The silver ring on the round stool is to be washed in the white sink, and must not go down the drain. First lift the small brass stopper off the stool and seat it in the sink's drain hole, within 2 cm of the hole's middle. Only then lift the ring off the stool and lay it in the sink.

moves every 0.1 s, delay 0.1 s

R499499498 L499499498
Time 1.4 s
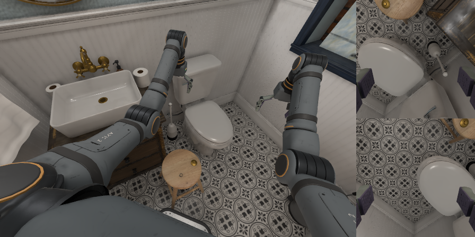C552 R601619352500600500406500534106e575588279 L499616388500600500406500534106e473587316

L501502498499498499500
L503508496498494498500
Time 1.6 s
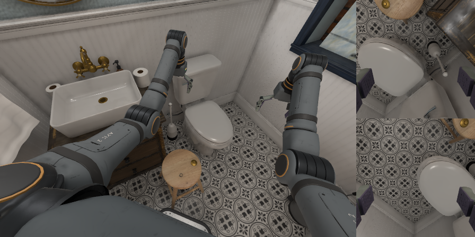C552 R601619352500600500406500534106e575588279 L499616388500600500406500534106e473587316

L506517493496487496500
R500499499 L509527490494480494500
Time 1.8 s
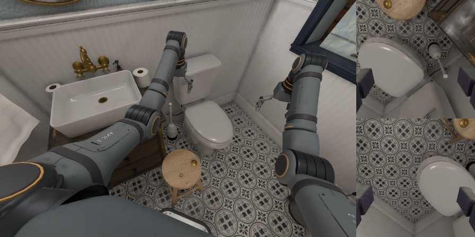C552 R601619351500600500406500534106e575588279 L500618388501600498405502530106e473587316

L511534486491475492500
L513539483490471491500
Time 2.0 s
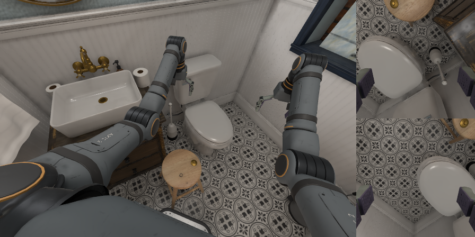C552 R601619351500600500406500534106e575588279 L501621387504600496402505522106e472588315

L513540480489470490500
L512540478489469490500
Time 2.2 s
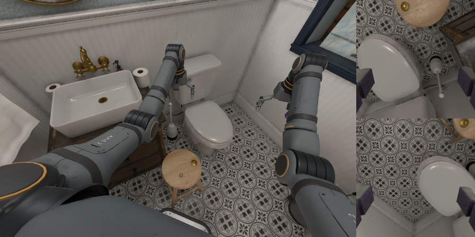C552 R601619352500600500406500534106e575588279 L504630383512599490401512500106e471591314

L512538477489469489500
L512537477489468489500
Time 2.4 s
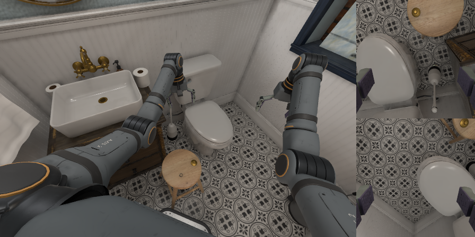C552 R601619352500600500406500534106e575588279 L506637380520597486403517480106e469595312

L512537476488469489500
L512538476488469490500
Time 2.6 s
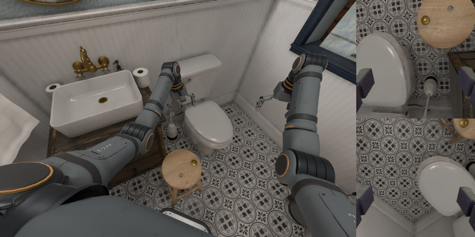C552 R601619352500600500406500534106e575588279 L508644376529595485410521461106e467600309

L512538475488469490500
L512539475488469490500
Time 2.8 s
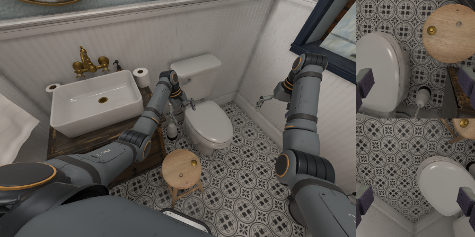C552 R601619352500600500406500534106e575588279 L511651372537591484421522444106e465604305

L512538476489468490500
L511539476489469490500
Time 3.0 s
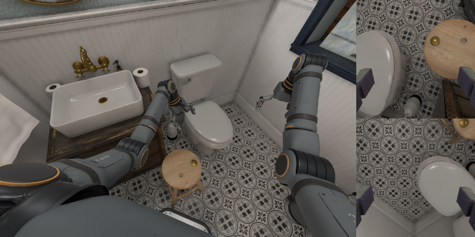C552 R601619352500600500406500534106e575588279 L513658368545588485434522428106e462609300

L512538477489468490500
L512538477489469490500
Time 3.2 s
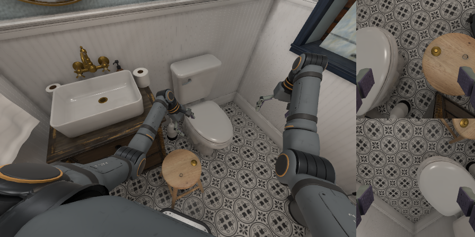C552 R601619352500600500406500534106e575588279 L514663365551585488446520418106e460614294

L512537477489469489500
L511537477489469489500
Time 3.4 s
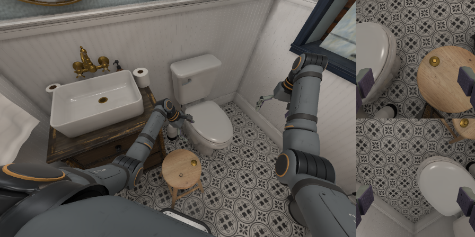C552 R601619352500600500406500534106e575588279 L516670362557582493464517408106e458618288

L510536478490470490500
L510534480490471491500
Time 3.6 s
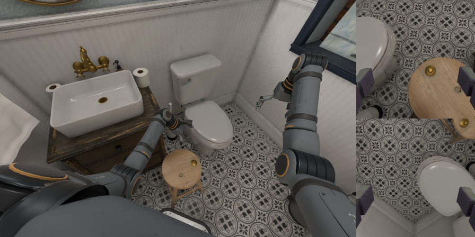C552 R601619352500600500406500534106e575588279 L519678357565576500487511401106e456621282

L508528483492476493500
L506520487494482494500
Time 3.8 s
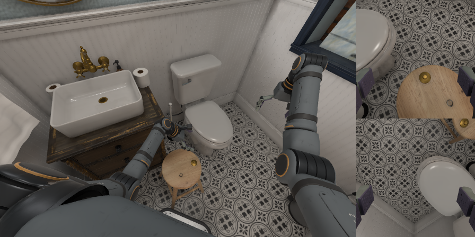C552 R601619352500600500406500534106e575588279 L520682354567574505501506400106e456623276

L503512492497490497500
hold
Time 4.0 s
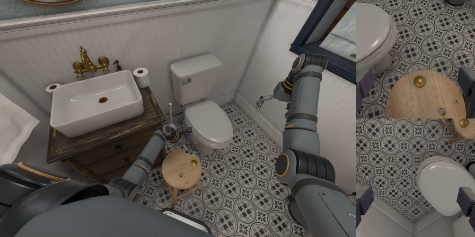C552 R601619352500600500406500534106e575588279 L522687352569571511515501401106e456624272

hold
hold
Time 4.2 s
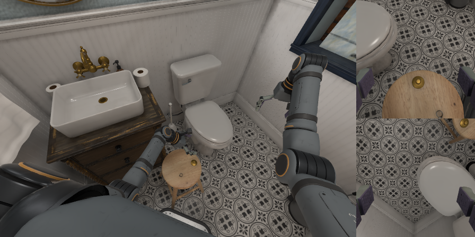C552 R601619352500600500406500534106e575588279 L522688351569571512517500402106e456624271

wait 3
L500498499
hold
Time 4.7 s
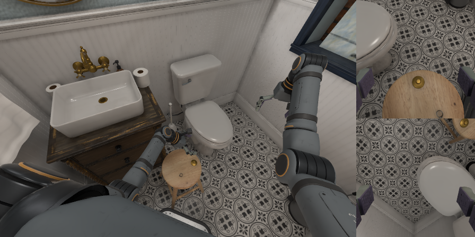C552 R601619352500600500406500534106e575588279 L522688351569571512517500401106e456624270

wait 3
R499502499e500501501 L500502499e501503501
R499508499e500507501 L500508499e501509501
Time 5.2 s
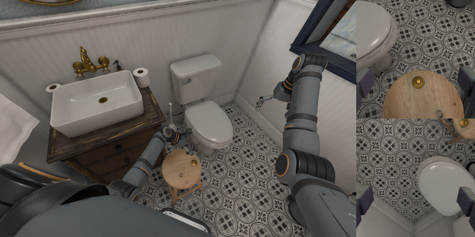C552 R601619352500600500406500534106e575588279 L522688351569571512517500401106e456624270

R499515499e500514501 L500515499e501516501
R500522499e500520501 L500522499e500522501
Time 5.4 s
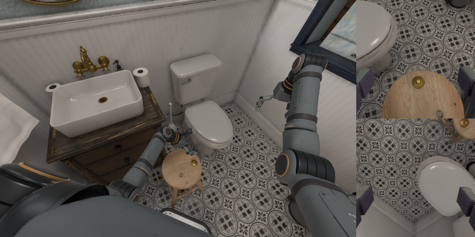C552 R601619352500600500406500534106e575588279 L522688351569571512517500401106e456624270

R500528499e500525500 L500528499e501525502
R500532499e500527500 L500532499e501526503
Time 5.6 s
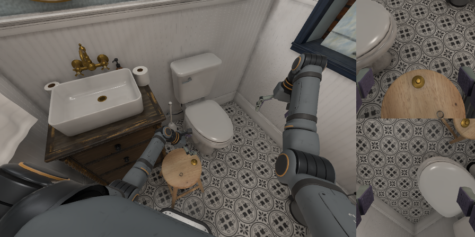C552 R601619352500600500406500534106e575588279 L522688351569571512517500401106e456624270

R499530498e500527500 L500529499e501526503
R499526498e500525501 L499526499e500526502
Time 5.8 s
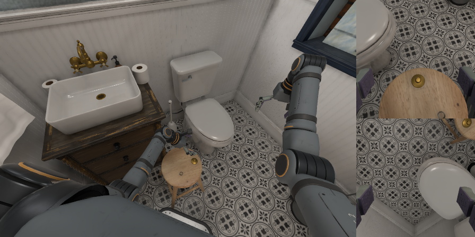C552 R601620352500600500406500534106e575588279 L522689351569571512517500401106e456624271

R499524498e500525501 L499524499e500526501
R499525499e500524501 L499525499e500526501
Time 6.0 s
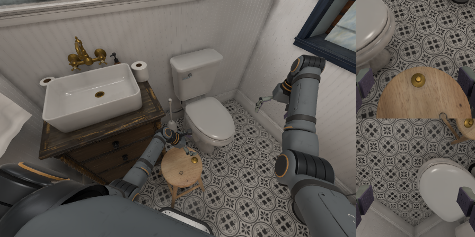C552 R601621352500600500406500534106e575588279 L522690351569571512517500401106e456624271

R500526499e500524501 L500526500e501526502
R500526499e500524501 L500526500e501526502
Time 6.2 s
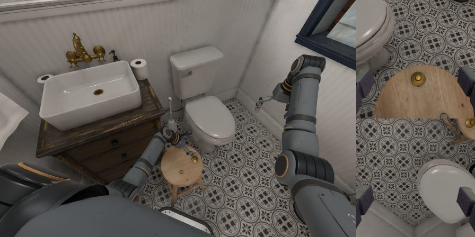C552 R601620352500600500406500534106e575588279 L522689351569571512517500401106e456624271

R500525499e500525501 L500526499e501526502
R499525499e500524501 L500525499e500526501
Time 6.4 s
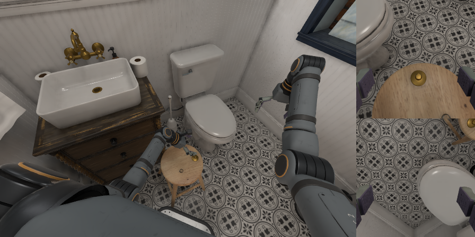C552 R601620352500600500406500534106e575589279 L522690351569571512517500401106e456625271

R499525499e500525501 L500526499e500526501
R499526499e500525501 L500526499e500526501
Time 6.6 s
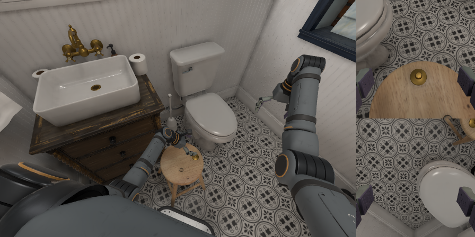C552 R601620352500600500406500534106e575588279 L522690351569571512517500401106e456624271

R500525499e500525501 L499525499e500526501
R500525499e500525501 L499525499e500526501
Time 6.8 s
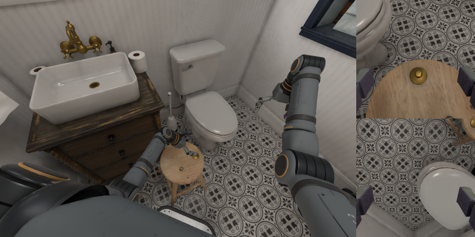C552 R601620352500600500406500534106e575589279 L522690351569571512517500401106e456625271

R500525499e501525501 L499524500e500526501
R499522499e501524502 L500522500e500527500
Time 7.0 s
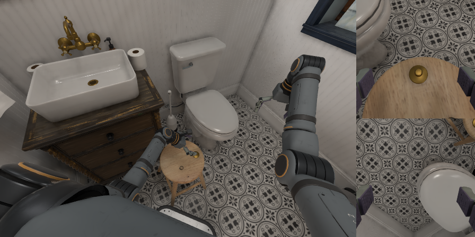C552 R601620352500600500406500534106e575588279 L522690351569571512517500401106e456624271

R499517499e501520502 L500517500e500524500
R499509499 L500510499e500516500
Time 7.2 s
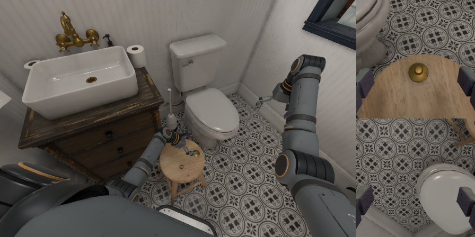C552 R601620352500600500406500534106e575588279 L522689351569571512517500401106e456624271

hold
hold
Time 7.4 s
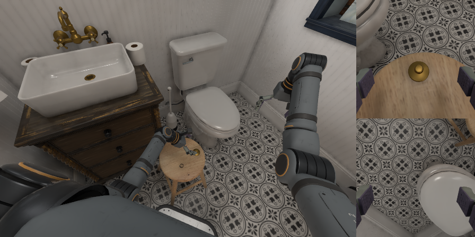C552 R601619352500600500406500534106e575587279 L522688351569571512517500401106e456624270

hold
hold
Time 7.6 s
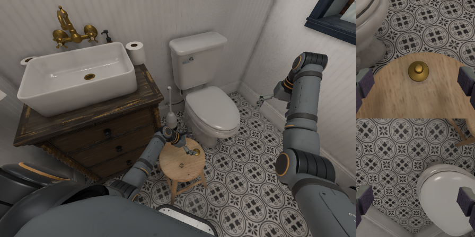C552 R601618352500600500406500534106e575587279 L522688351569571512517500401106e456624270

hold
L500500500500499500482
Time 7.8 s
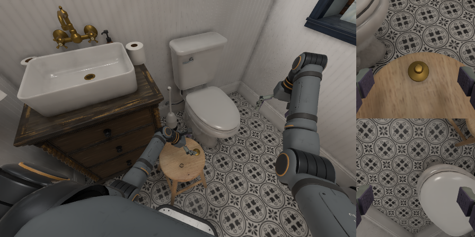C552 R601619352500600500406500534106e575587279 L522688351569571512517500401106e456624270

L502504499
L505510499500500500460
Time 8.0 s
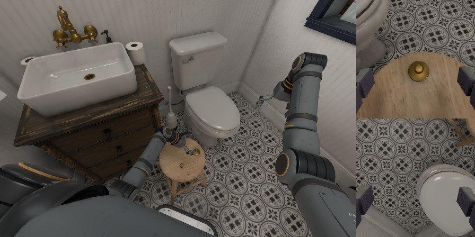C552 R601619352500600500406500534106e575587279 L522688351569571512518500402103e456624270

L509520498500500500460
L512527499500500500460
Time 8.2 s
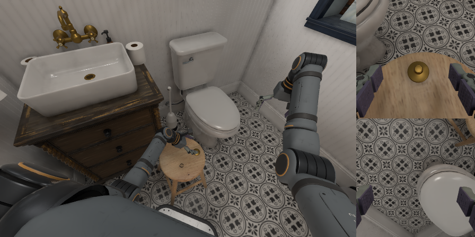C552 R601619352500600500406500534106e575587279 L523690351569571512518500402081e457624271

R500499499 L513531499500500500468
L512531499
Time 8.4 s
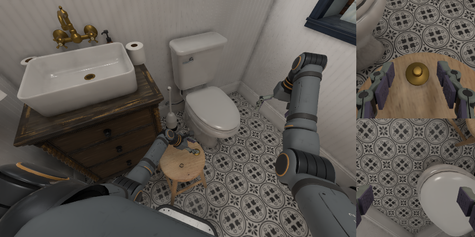C552 R601619352500600500406500534106e575587279 L525695351570571512518500402051e459623273

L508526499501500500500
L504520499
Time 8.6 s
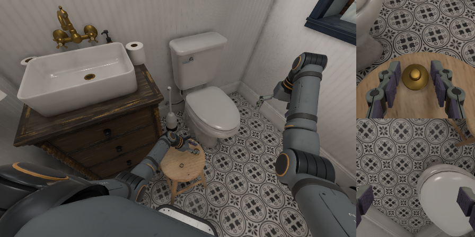C552 R601619352500600500406500534106e575587279 L528701351570571512517500401042e461622276

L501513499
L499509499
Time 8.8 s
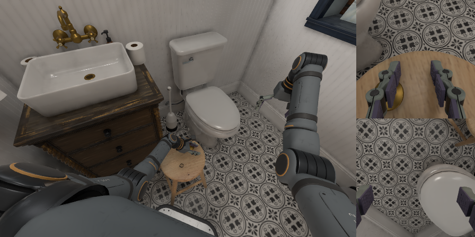C552 R601619352500600500406500534106e575587279 L528705351570571512517500402042e463621279

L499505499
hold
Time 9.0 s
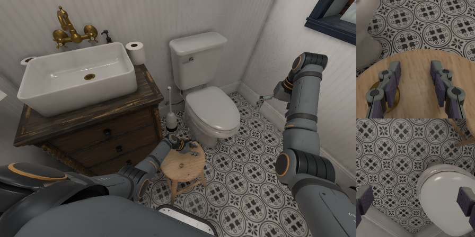C552 R601619352500600500406500534106e575587279 L528706351570570512517500402042e463620281

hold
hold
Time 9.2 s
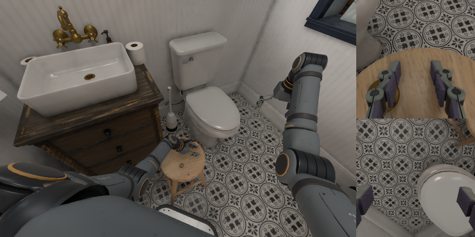C552 R601619352500600500406500534106e575587279 L528707351570571513517500402042e463620281

L500493500
L499486499500500500509
L497475499
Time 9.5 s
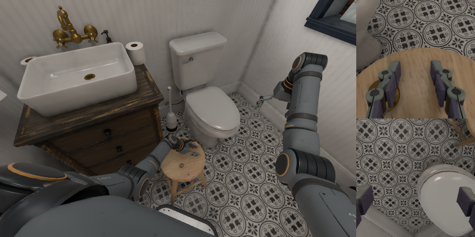C552 R601619352500600500406500534106e575587279 L528707351570571513517500402042e463620281

L494468497500500500537
L490464498
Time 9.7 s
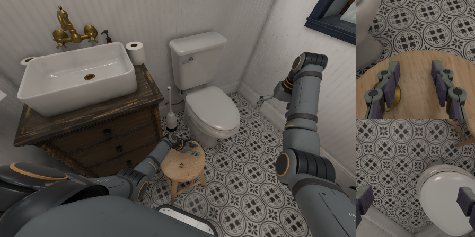C552 R601619352500600500406500534106e575587279 L528703351569571512517500402048e462621278

L488466497500500500531
L488473497
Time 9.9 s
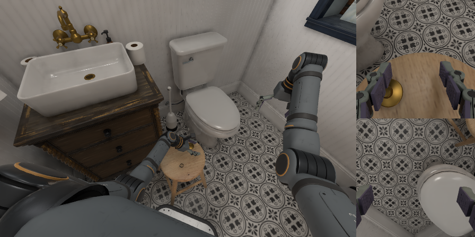C552 R601619352500600500406500534106e575587279 L526697350569571513518501402072e460623273

L491481497
L494489498
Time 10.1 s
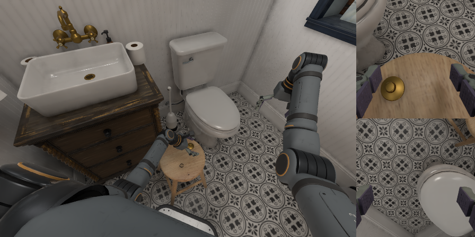C552 R601619352500600500406500534106e575587279 L524692350569571513518501402090e458624270

hold
hold
